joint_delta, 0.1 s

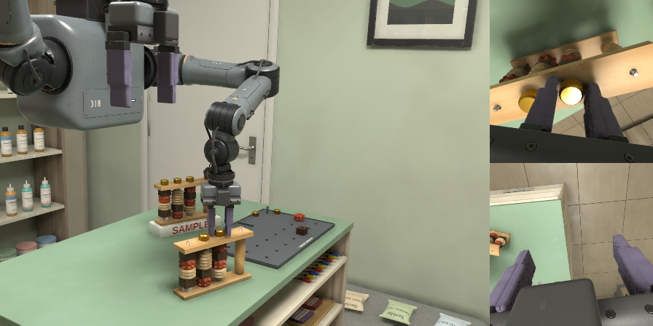R joints -30 146 26 79 -82 48 111, 511 -428 515, 0 0 -100, 0 -100 0, 94. L joints 88 15 -109 105 -72 -7 128, 390 36 150, 0 0 -100, 78 62 0, 33. Torso joints 664. Base. Camera 926 -977 563, -41 89 -20, 90 43 4

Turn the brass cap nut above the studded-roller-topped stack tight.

R499498501502501498502500 L511495483500515507645500 T501 B500500500
